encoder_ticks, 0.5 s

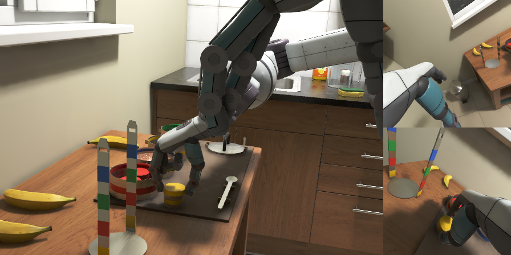R joints 100 40 -89 119 33 -83 85, 678 -50 55, 1 1 -100, 100 -5 1, 27, tips 21 26 153, 22 91 154, 9 56 79. L joints 109 106 -60 130 88 -69 28, 502 499 364, 0 0 -100, -100 0 0, 119, tips 22 14 152, 30 -130 154, 6 -130 154. Torso joints 393. Base. Camera 564 862 447, 9 -96 -26, -99 -10 5
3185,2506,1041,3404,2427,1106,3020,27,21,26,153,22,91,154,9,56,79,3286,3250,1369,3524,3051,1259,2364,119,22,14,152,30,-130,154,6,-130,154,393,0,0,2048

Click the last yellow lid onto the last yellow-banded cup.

3199,2506,1036,3407,2441,1104,3022,12,23,40,151,24,76,153,9,56,79,3286,3250,1370,3524,3052,1259,2364,119,22,14,152,30,-130,154,6,-130,154,392,0,0,2048
